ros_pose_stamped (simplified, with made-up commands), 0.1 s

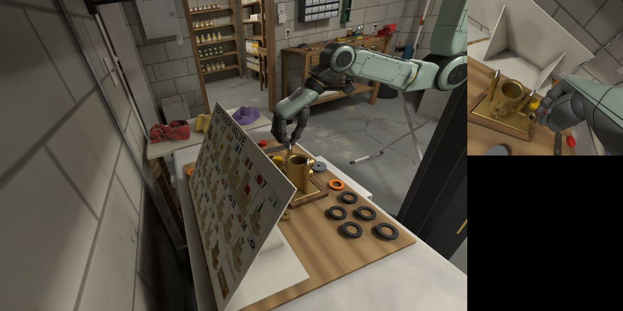R 486 154 127, 5 1 -100, 94 34 5, 0, tips 20 47 148, 31 65 150, 8 68 150, -13 51 68. Base. Camera 499 752 476, 24 -80 -55, -97 -20 -13
pose: {position: {x: 0.4855, y: 0.1542, z: 0.1267}, orientation: {x: 0.573, y: 0.819, z: 0.021, w: 0.018}}
gripper: {position: 0.0000}
thumb: {thumb_x: 0.0200, thumb_y: 0.0475, thumb_z: 0.1484}
index: {index_x: 0.0309, index_y: 0.0648, index_z: 0.1497}
middle: {middle_x: 0.0075, middle_y: 0.0678, middle_z: 0.1497}
ring: {ring_x: -0.0134, ring_y: 0.0514, ring_z: 0.0675}
base: {forward: 0.0000, left: 0.0000, turn_left: 0.000}

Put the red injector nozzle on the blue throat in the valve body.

pose: {position: {x: 0.4819, y: 0.1659, z: 0.1136}, orientation: {x: 0.572, y: 0.819, z: 0.024, w: 0.015}}
thumb: {thumb_x: 0.0207, thumb_y: 0.0564, thumb_z: 0.1458}
index: {index_x: 0.0299, index_y: 0.0610, index_z: 0.1479}
middle: {middle_x: 0.0080, middle_y: 0.0626, middle_z: 0.1479}
ring: {ring_x: -0.0134, ring_y: 0.0506, ring_z: 0.0680}
